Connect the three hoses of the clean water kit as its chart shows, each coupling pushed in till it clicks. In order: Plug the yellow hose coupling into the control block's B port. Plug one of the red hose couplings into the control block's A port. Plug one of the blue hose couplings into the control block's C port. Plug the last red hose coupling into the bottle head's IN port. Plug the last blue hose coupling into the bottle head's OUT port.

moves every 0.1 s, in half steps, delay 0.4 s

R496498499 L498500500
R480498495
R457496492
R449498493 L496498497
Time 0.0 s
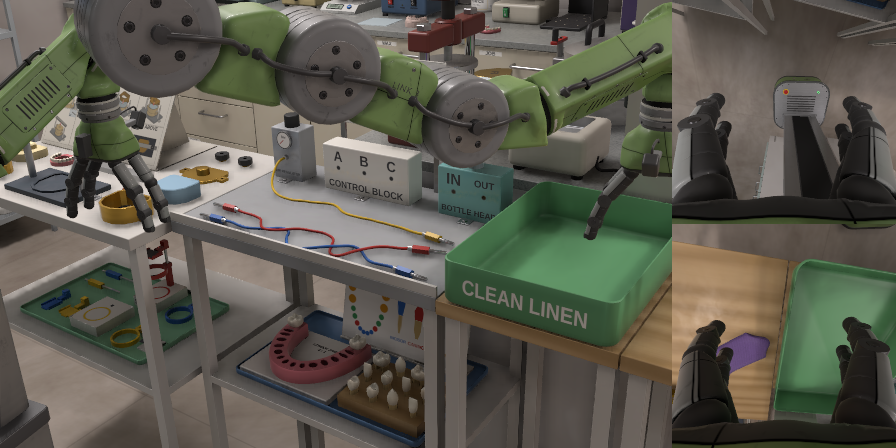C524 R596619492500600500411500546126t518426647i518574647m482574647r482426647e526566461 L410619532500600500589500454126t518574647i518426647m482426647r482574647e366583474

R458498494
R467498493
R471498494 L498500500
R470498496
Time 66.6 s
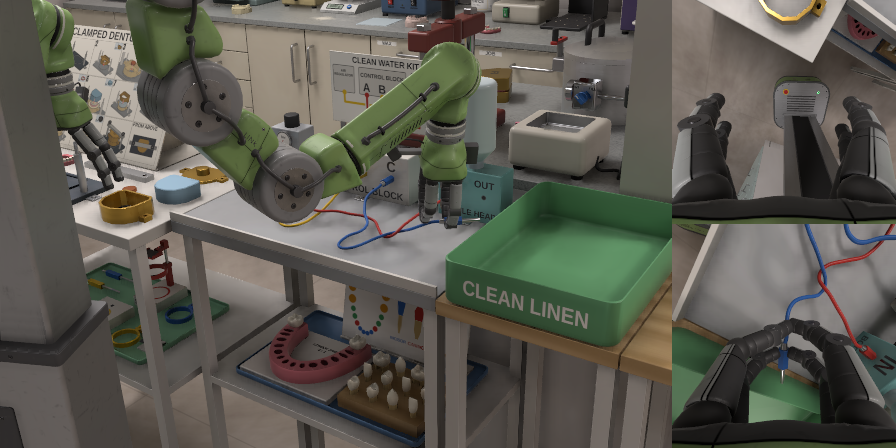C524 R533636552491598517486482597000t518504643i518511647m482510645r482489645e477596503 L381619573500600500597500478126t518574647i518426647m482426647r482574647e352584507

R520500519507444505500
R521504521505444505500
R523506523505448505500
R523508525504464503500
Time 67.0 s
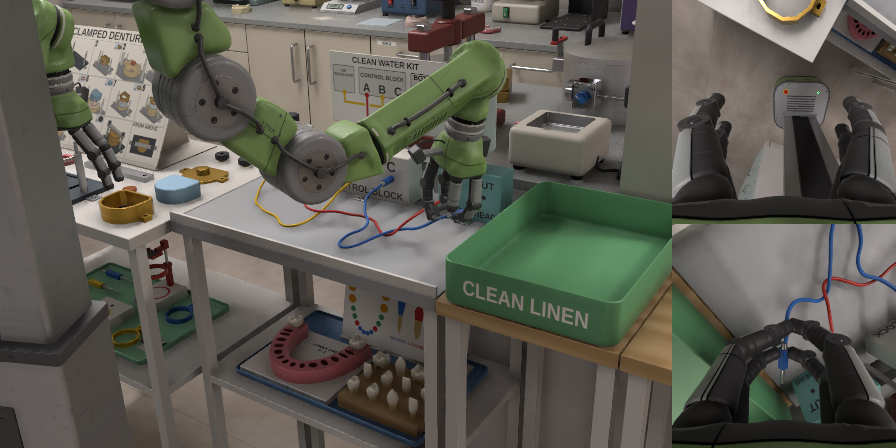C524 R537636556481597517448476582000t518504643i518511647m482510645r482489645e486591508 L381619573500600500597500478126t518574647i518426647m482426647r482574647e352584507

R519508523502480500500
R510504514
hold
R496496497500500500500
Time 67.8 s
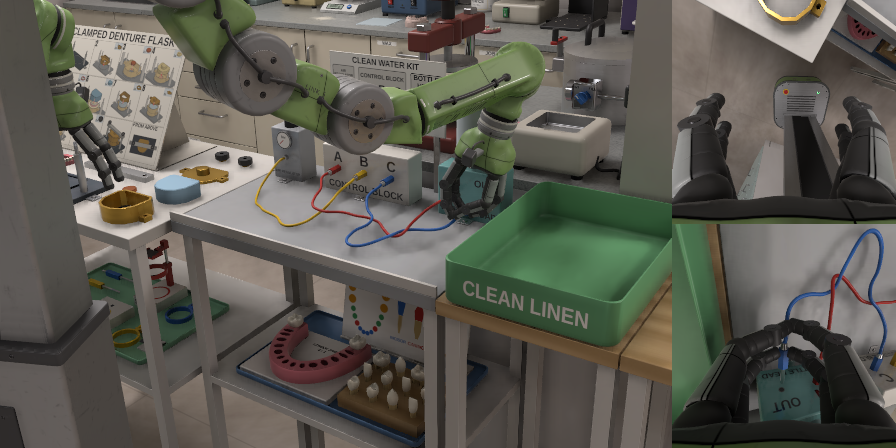C524 R545639564469595509419469550000t518504643i518511647m482510645r482489645e498581517 L381619573500600500597500478126t518574647i518426647m482426647r482574647e352584507

R508498511500504500500
R508496511
R507498509
R507498511500500498500
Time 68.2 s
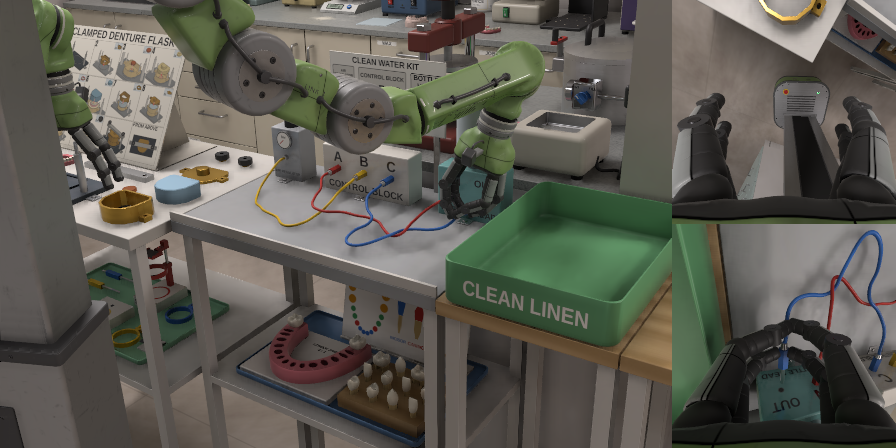C524 R545639564469595509419469550000t518504643i518511647m482510645r482489645e499580517 L381619573500600500597500478126t518574647i518426647m482426647r482574647e352584507

R506496513
R510496514500504498500
R510498514502506498500
R512496516505508497500
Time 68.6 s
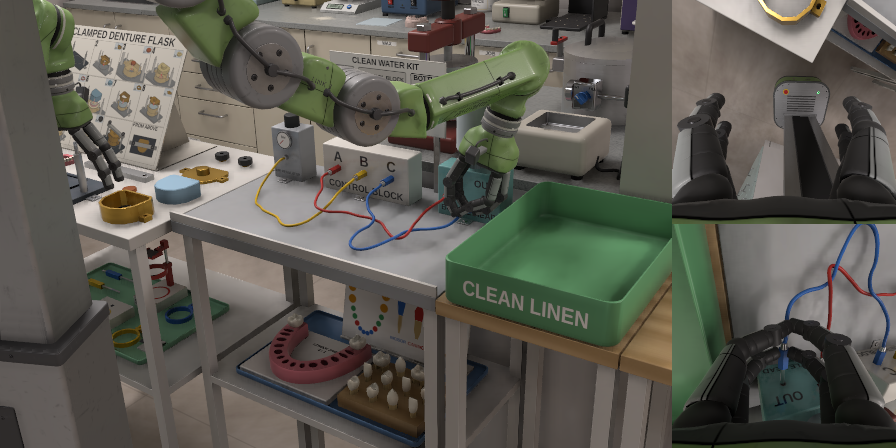C524 R547639566469595509420469551000t518504643i518511647m482510645r482489645e501578519 L381619573500600500597500478126t518574647i518426647m482426647r482574647e352584507

R514496518505508497500
R516492518505504497500
R519490521
R521492523
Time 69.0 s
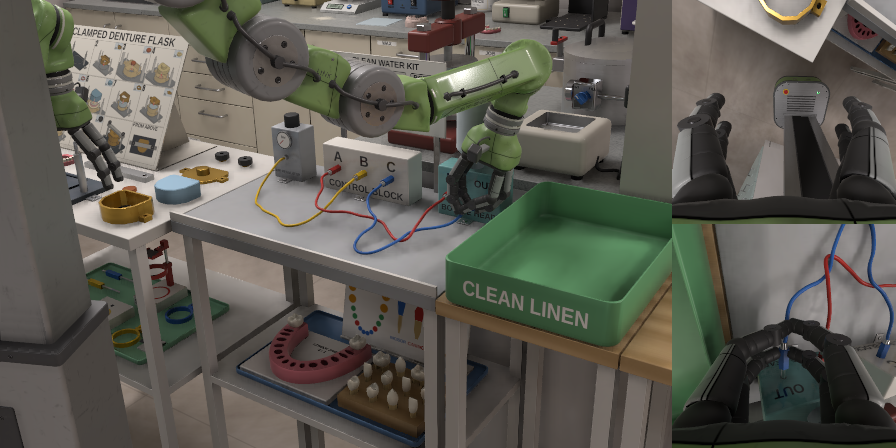C524 R549639569470595511421469553000t518504643i518511647m482510645r482489645e503576521 L380619573500600500597500478126t518574647i518426647m482426647r482574647e352584507

R519492521503502496500
R511492510t500536466
R506494503503500496500r500553447
R502498500500500498500
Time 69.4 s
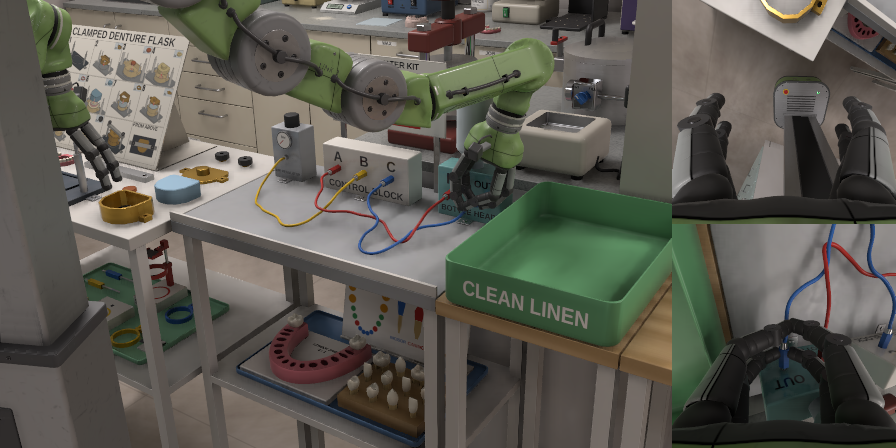C524 R551639572471595513422469554000t518504643i518511647m482510645r482489645e505573523 L380619573500600500597500478126t518574647i518426647m482426647r482574647e352584507

R497498495
R497498495
R497500495t501536466
hold
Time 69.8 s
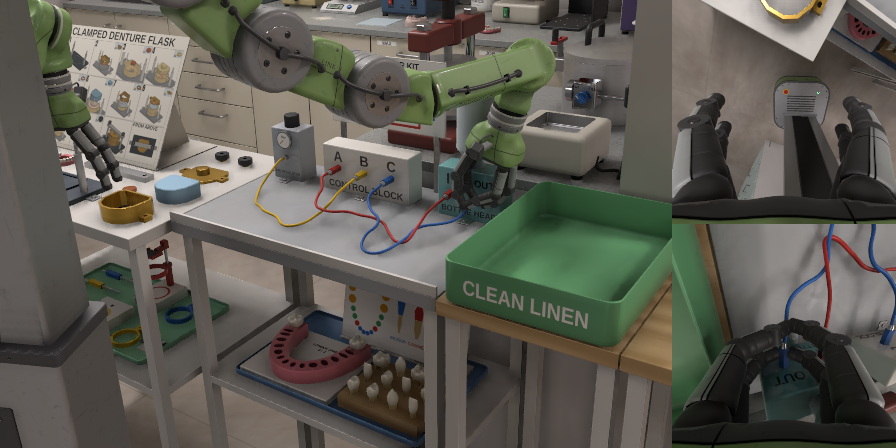C524 R551639572472595514422469554000t518504643i518511647m482510645r482489645e504574522 L380619573500600500598500478126t518574647i518426647m482426647r482574647e352584507

hold
R498498498t500536467i500443439m500448448r500553448
Rt500524480i500452459m500457466r500544466
R498498498t500496498i500482489m500486492r500515492
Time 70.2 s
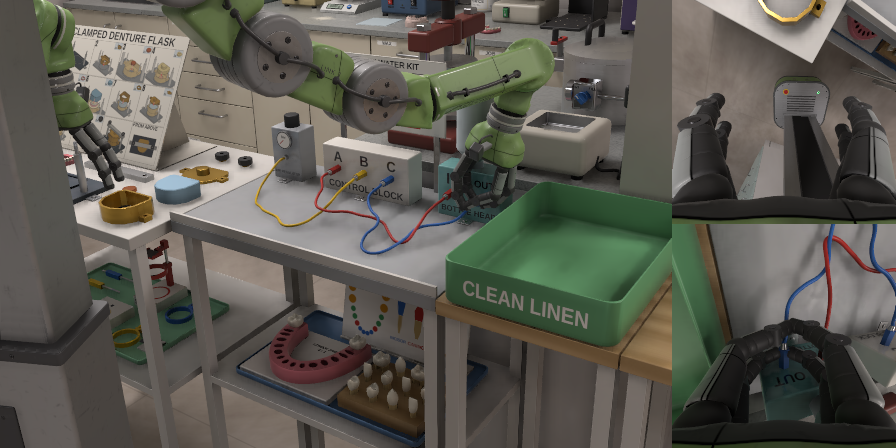C524 R551639572472595514422469554000t518504643i518511647m482510645r482489645e503575521 L381619574500600500598500478126t518574647i518426647m482426647r482574647e352584507

R498496498t500475503i500511499m500511501r500490501
R498494498t500472504i500516500m500516502r500485502
R497488495t500479504i500521502m500517502r500484502
R486468484t500491501i500512501m500511501r500490501
R476448470498500498500i500504500m500503500r500497500
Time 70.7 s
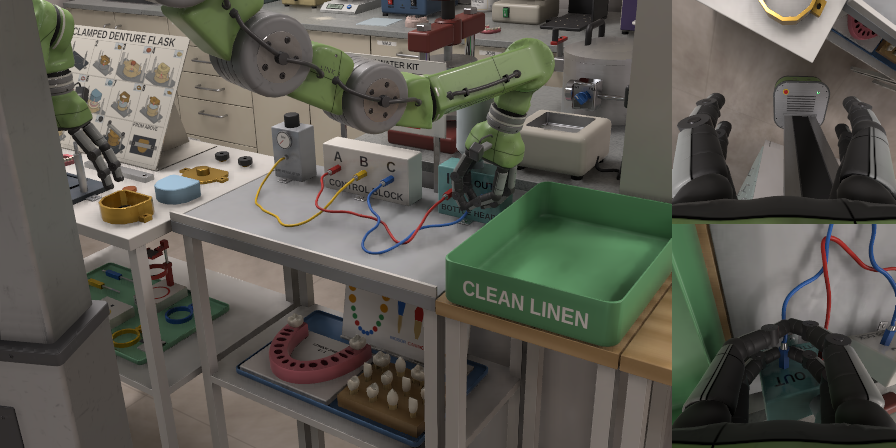C524 R551639572472595514422469555000t518495643i518508645m482512645r482487645e503575521 L381619573500600500598500478126t518574647i518426647m482426647r482574647e352584507

R460436452493500489500m500499500r500501500
R448430436489502478500i500499500m500498500
R439434429484504471500
R437442429482504469500
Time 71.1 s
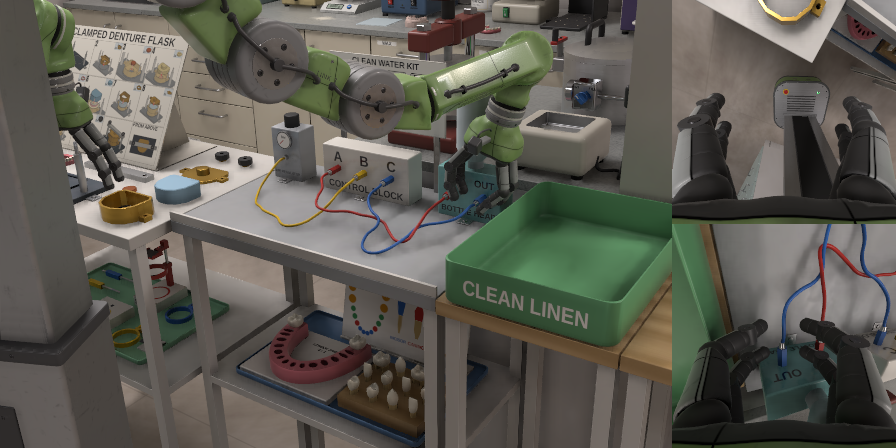C524 R549633569473595513422470555035t518475647i518526646m482527646r482474647e500578519 L381619573500600500597500478126t518574647i518426647m482426647r482574647e352584507

R448456440487502476500
R464472455490502486500
R481486475
Re487476492
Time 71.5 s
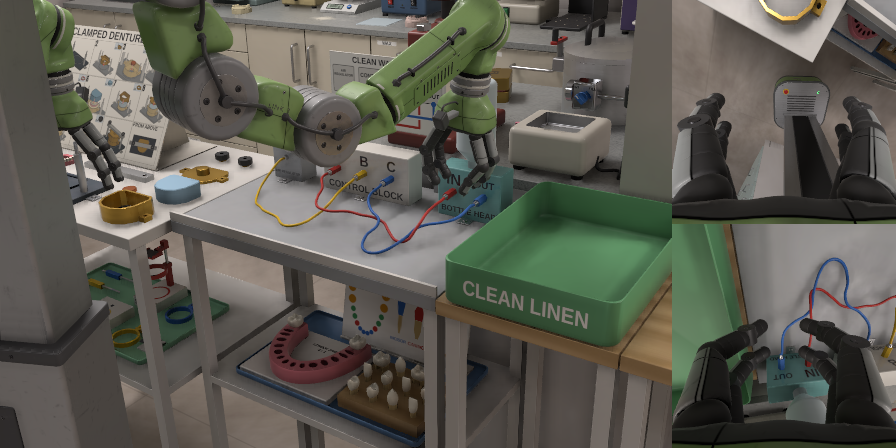C524 R537620554494600504420492559035t518475646i518525646m482525646r482475647e482583509 L380619573500600500598500478126t518574647i518426647m482426647r482574647e352584507

Re495482495
Re494486497
Re495488495
Re495488495
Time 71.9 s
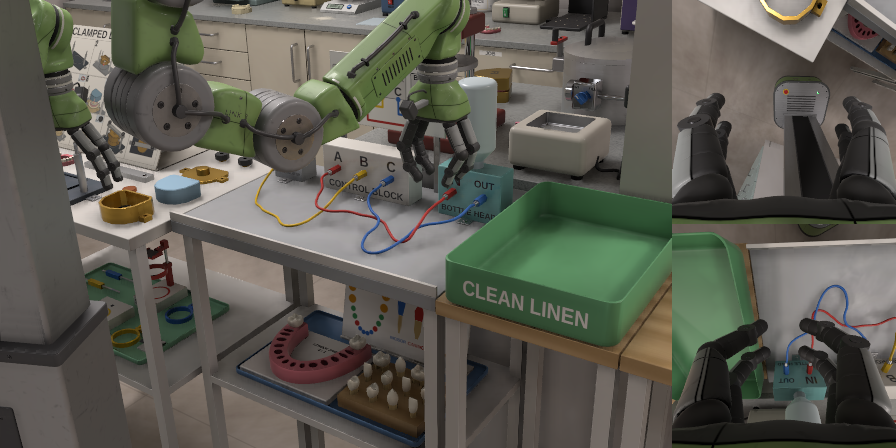C524 R533616548500600500420500560034t518475646i518525646m482525646r482475647e475581505 L380619573500600500597500478126t518574647i518426647m482426647r482574647e352584507

hold
hold
hold
hold
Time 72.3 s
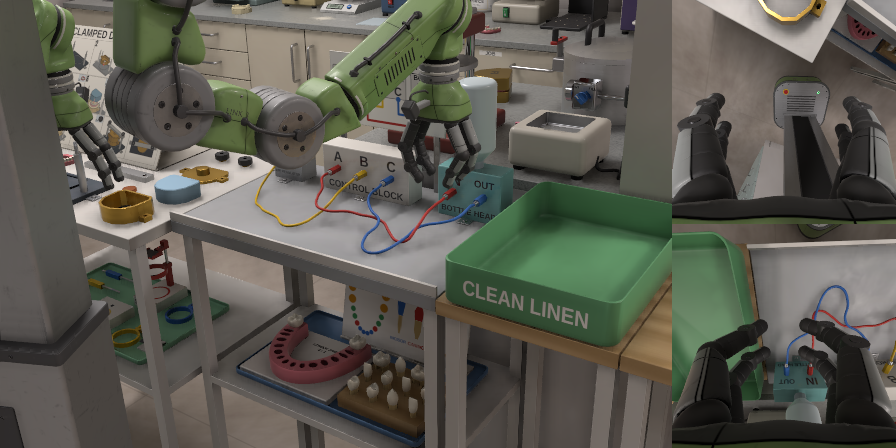C524 R533616548500600500420500560034t518475646i518525646m482525646r482475647e475581505 L381619573500600500597500478126t518574647i518426647m482426647r482574647e352584507

hold
hold
hold
hold
